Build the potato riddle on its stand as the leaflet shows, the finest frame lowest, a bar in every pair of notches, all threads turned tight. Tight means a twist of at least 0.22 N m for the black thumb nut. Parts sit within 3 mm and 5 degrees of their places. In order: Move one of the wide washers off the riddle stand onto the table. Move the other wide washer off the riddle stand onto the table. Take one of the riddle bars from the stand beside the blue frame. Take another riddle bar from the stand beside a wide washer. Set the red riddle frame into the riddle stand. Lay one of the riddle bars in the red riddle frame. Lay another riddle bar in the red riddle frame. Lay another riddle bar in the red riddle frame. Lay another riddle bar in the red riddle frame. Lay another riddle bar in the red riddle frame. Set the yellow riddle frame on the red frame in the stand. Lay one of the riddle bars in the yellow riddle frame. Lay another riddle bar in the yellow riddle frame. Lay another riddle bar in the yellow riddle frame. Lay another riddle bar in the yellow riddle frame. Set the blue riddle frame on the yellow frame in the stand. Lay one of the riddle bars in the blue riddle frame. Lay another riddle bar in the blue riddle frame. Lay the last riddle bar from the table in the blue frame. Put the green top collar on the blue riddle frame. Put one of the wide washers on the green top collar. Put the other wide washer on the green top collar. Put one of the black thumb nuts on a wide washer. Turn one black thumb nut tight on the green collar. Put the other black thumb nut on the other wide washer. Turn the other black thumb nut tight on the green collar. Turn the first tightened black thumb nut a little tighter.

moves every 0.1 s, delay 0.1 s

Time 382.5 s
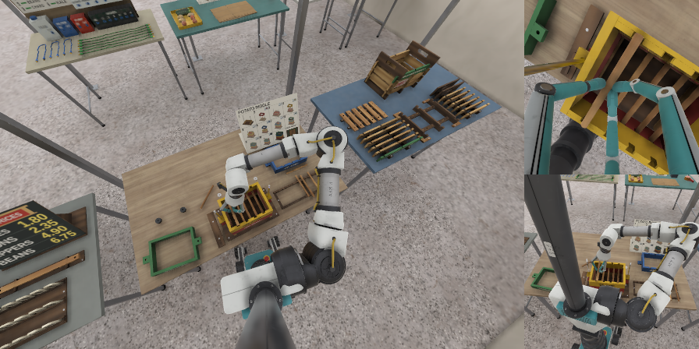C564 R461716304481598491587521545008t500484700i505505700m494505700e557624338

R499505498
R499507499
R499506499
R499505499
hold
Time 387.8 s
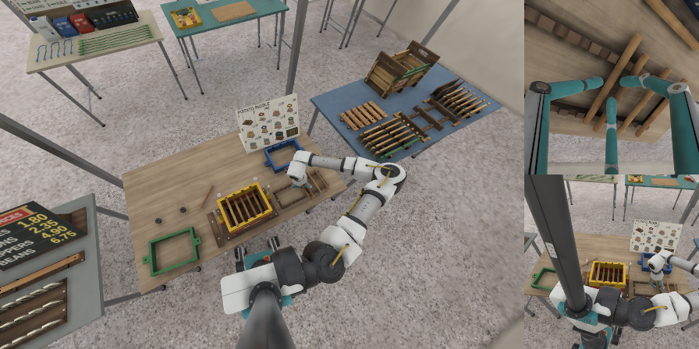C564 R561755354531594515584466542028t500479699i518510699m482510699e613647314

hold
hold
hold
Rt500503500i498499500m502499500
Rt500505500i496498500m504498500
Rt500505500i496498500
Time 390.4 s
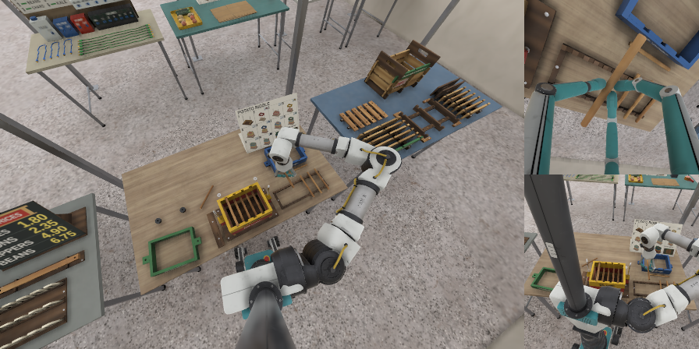C564 R527715355520597510587477544011t500485700i508506699m492505699e597631324

R437477497497500506500
R435485496498500506500
R434492491498500506500
R435496484498500506500
R440498473497500506500e462498513
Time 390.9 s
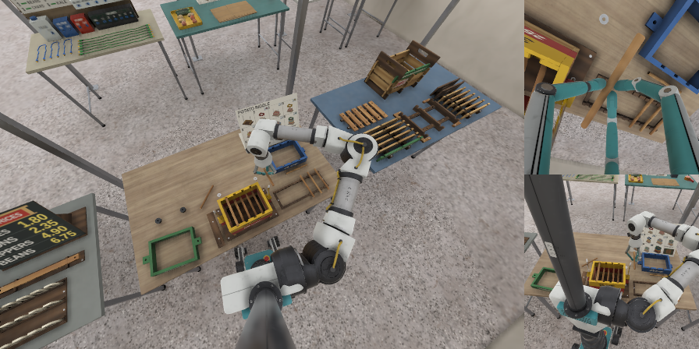C564 R499709352512599506589486544011t500484700i508506700m492505699e577627333

R446499462497500506500
R456499451498500506500
R466499442498500506500
R474499437498500505500
R480500436497500505500
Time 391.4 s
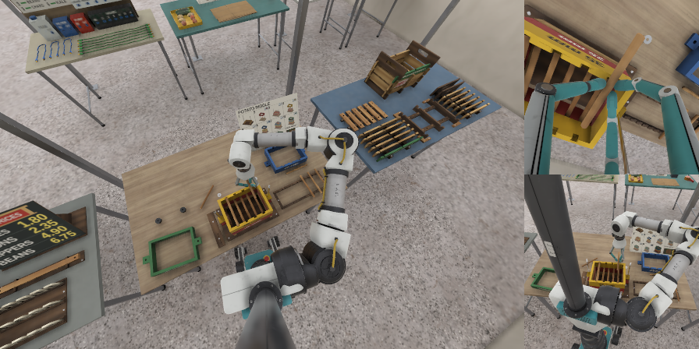C564 R480709331504600503589495544011t500484700i508506700m492505699e564625336

R483501439e483496502
R486504447498500503500e484495501
R490510463e487502503
R494517480e493509504
R498514493e498510503
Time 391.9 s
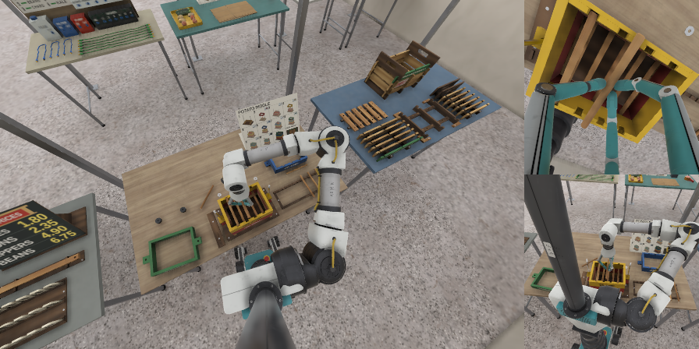C564 R474713311500600501589499545011t500484700i508506700m492505699e557624338

Re501505501
R500501499
hold
hold
R496501497500499501500
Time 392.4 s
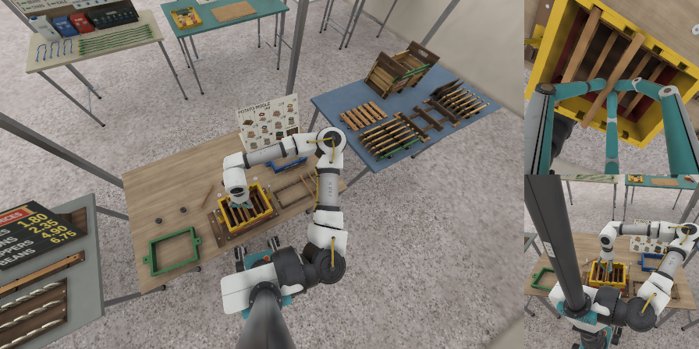C564 R474715311500600500589500545011t500484700i508506700m492505699e557625338

R493502495
R491502494
R492503495500499500500
R494503497
R497504498
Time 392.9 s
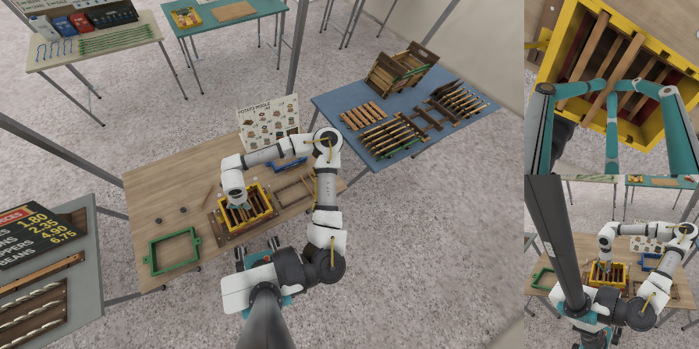C564 R472716309499600500589500546011t500484700i508506700m492505699e554626339

R499504499
R499505499
R499506499
R499507499
hold
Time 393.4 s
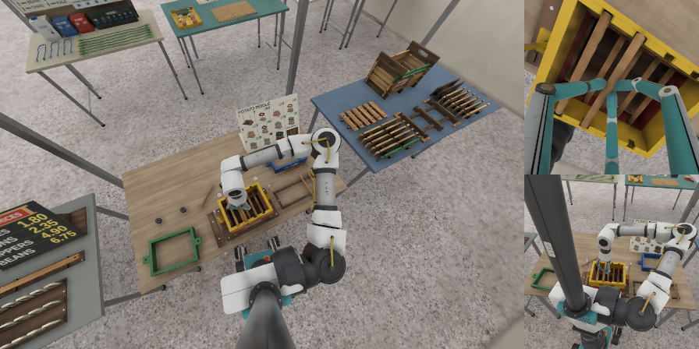C564 R471719309499600500589500546011t500484700i508506700m492505699e553628339

hold
hold
Rt500504499i499497499m501497499
Rt500501500i500499500m500499500
Rt500499500i501500500m499500500
Rt500499500i501501500m499501500
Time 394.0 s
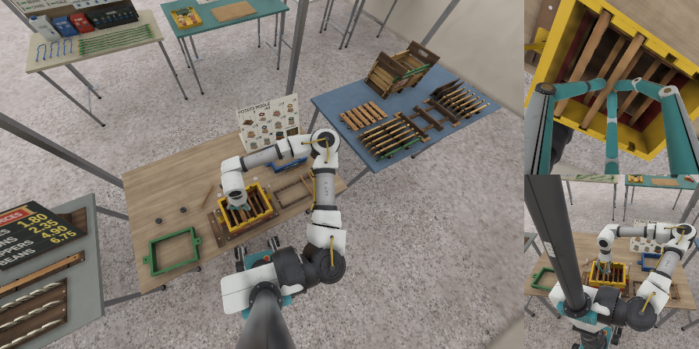C564 R471720309499600500589501546011t500484700i508506700m492506700e553628339

Rt500498500i502501500m498501500
Rt500498500i503501500m497501500
Rt500495500i507503500m493503500
Ri507504500m493504500
Rt500499500m494503500
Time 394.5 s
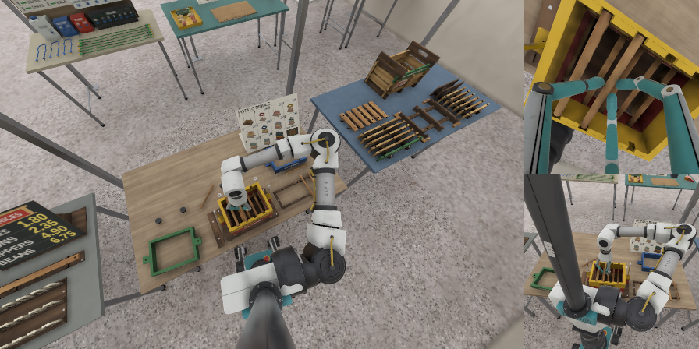C564 R471719309499600500589501546023t500479700i514508700m486508700e553628339

Ri503501500
R499498498
R500488499
R501478503
R507478518
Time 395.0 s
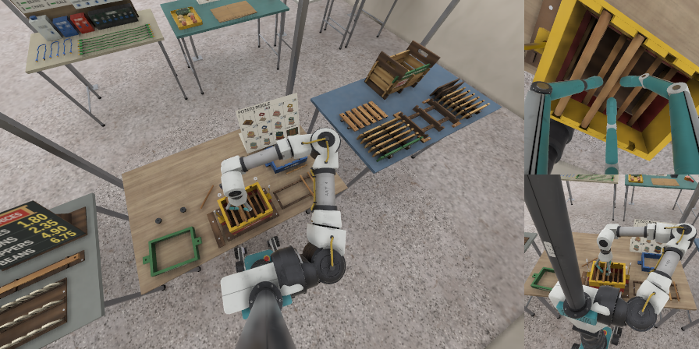C564 R472717309499600500589501546029t500479700i518510700m482510700e554627338

R514485536
R519493551e537506496
R522497558e537507495
R525499558
R529499557
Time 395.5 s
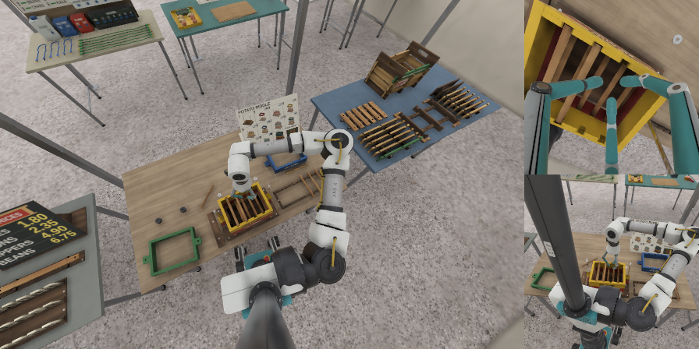C564 R478713328499600500589501546029t500479700i518510700m482510700e568628337

R535499553
R541499547501501499500
R549499538
R555499529e548508481
R560499520e551506476
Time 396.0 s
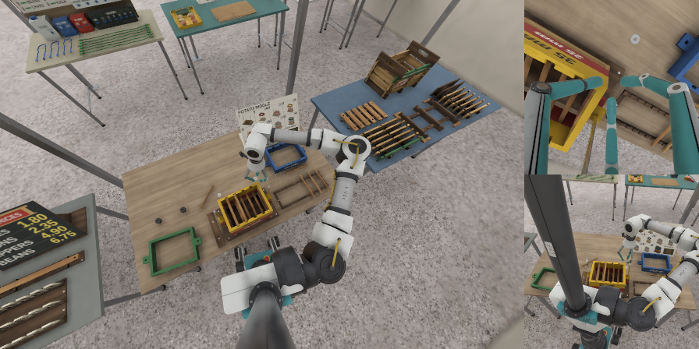C564 R496712349500600500589500545029t500479700i518510700m482510700e586633331

R562499512e552506472
R563502506
R563507503
R562513502500501500500
R561518500
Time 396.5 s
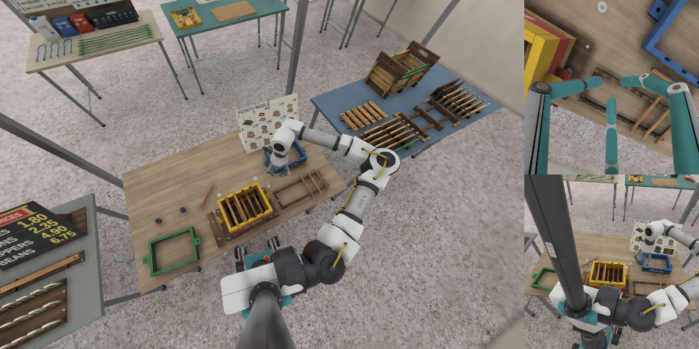C564 R524714354499600500589500545029t500479700i518510700m482510700e608637317

R559524500
R556529499
R553535498e530516467
R550538498e526517467
R548540497e523516469
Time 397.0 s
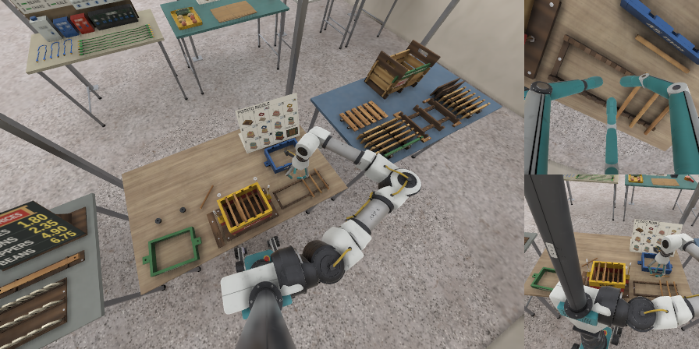C564 R549727355499600500590501545029t500479700i518510700m482510700e622646302

R547541497500501499500
R542539497
R536535498
R523531498
R511526499
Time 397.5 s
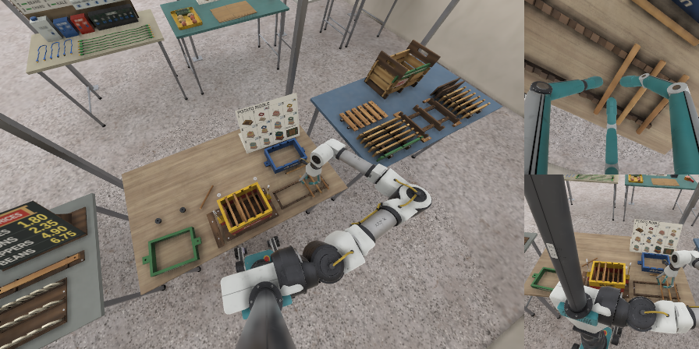C564 R568744354500600499590501544029t500479700i518510700m482510700e629652292

R503517499
hold
hold
hold
hold
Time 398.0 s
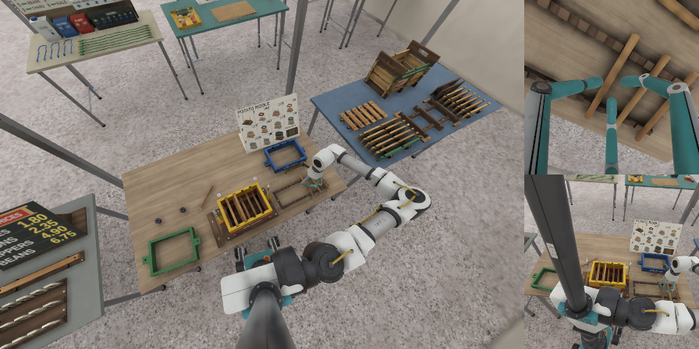C564 R569750354500600500590500544029t500479700i518510700m482510700e629652293

hold
R499505498
R499511498
R499515498
R499514499
R499509499
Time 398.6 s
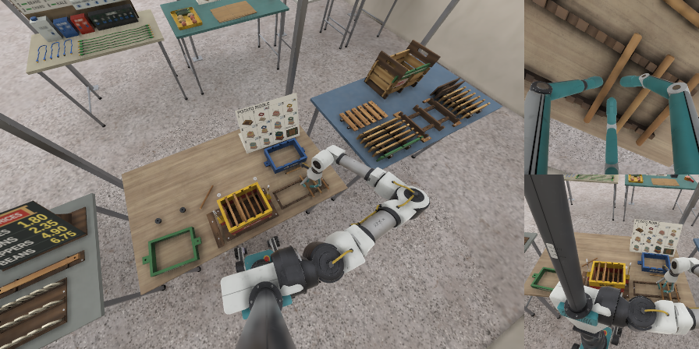C564 R569754354500600500590500544029t500479700i518510700m482510700e628653294

R500504499501500500500
hold
hold
hold
Rt500504500i497498500m503499500
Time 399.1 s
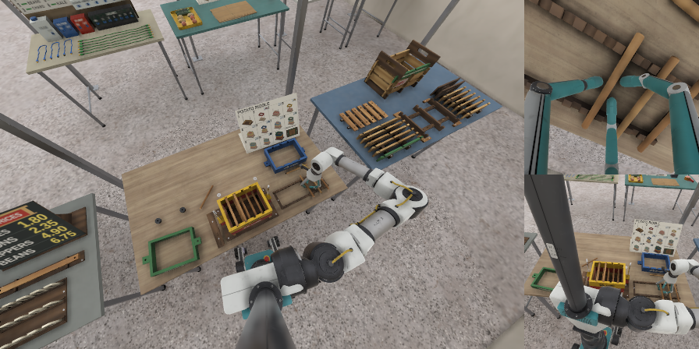C564 R569757354500600500590500544029t500479700i518510700m482510700e628653294

Rt500507500i495497500m504497500
Rm504497500
Rt500507500i495497500m504497500
Rt500502499i495497500m505498500
Ri499499500m505497500
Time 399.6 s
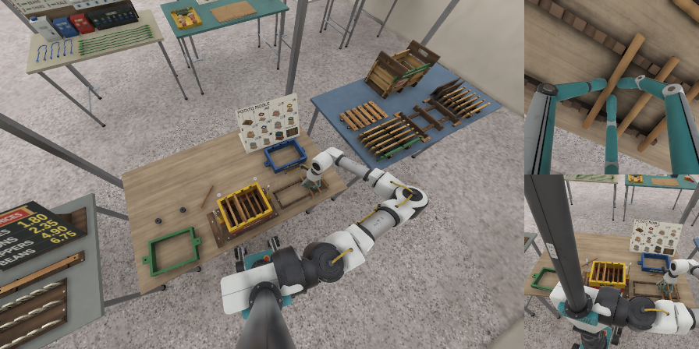C564 R569756354500600500590500544016t500486701i512507700m487508700e628653294

Rm505497500
Rm505496499
Rm506496499
Rm505496499
Rt500505498i494496498m504496498
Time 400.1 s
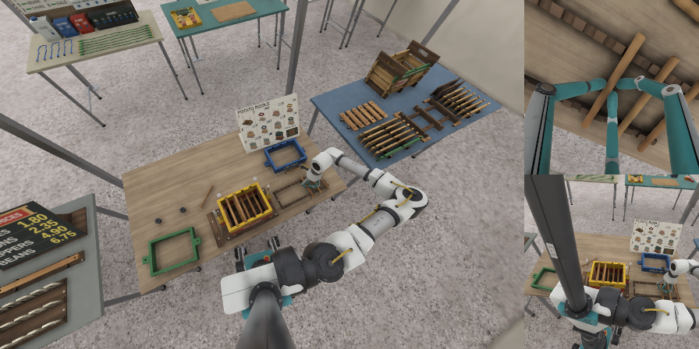C564 R570757354500600500590500544013t500484700i512507700m493506700e628653294

Rt500506498m502496498
R499496499t500505498i496497498
R498486499t500504499i500498499m502495498
R495474501
R484464508
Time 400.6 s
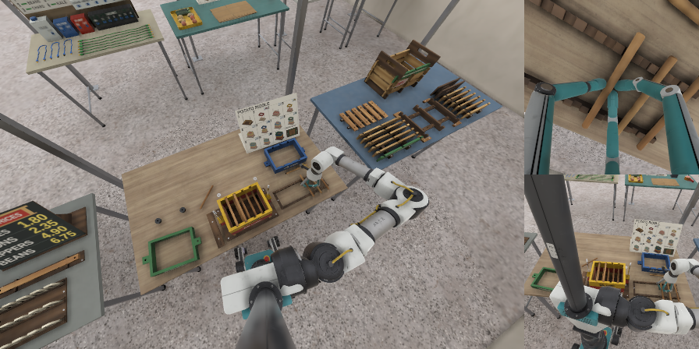C564 R569753354500600501590500544010t500485700i509506699m494506699e628653293

R472459516
R461457523i500498500m501495499e478483534
R456456526e472481538
R454455527
R453456526
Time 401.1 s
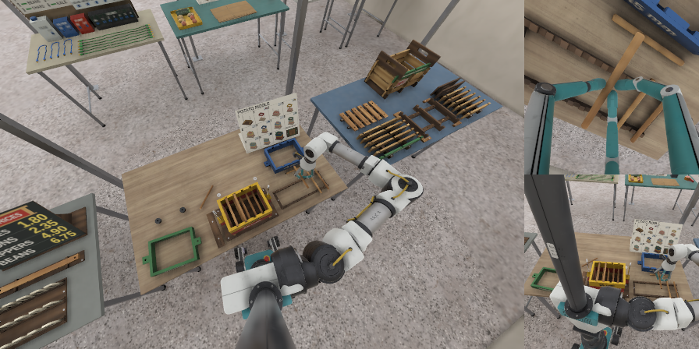C564 R554735364500600500590500544011t500484700i509506699m493505699e619647306

R452458523500499500500i497498499m503497499
R449458520
R446460513
R442463504
R440469494
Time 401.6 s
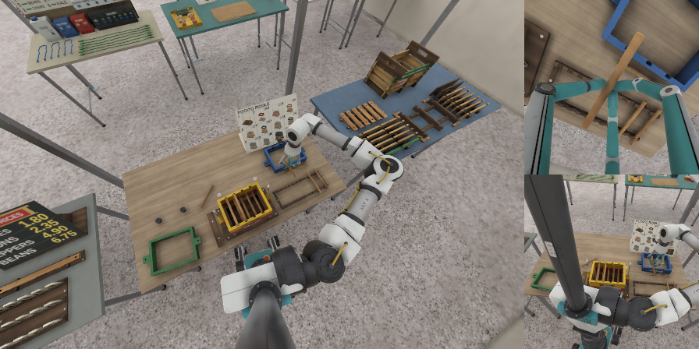C564 R531718373500600500589500545010t500484700i508506699m494506699e603640321

R439474484
R440481475e465482518
R442486467i499497500m503495499e468482515
R444491461e468486514
R446494456e469490513
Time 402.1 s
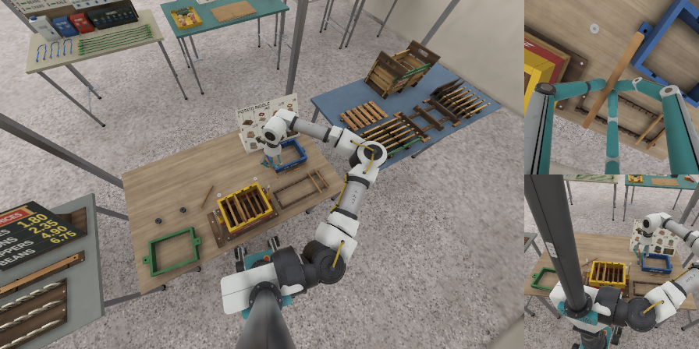C564 R506709361501600500589499545010t500484700i508505699m494505700e588631329

R449498452e469491512
R451499450
R454499448
R459499445
R470499441i499498499m502495498
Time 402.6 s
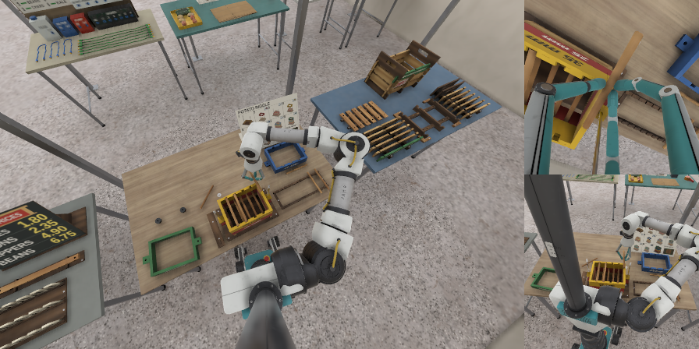C564 R485709340501600501589499545009t500484700i508505699m494505700e572627335

R484500438
R500501442e498495499
R511504449e507496497
R512511466e509500498
R507516481
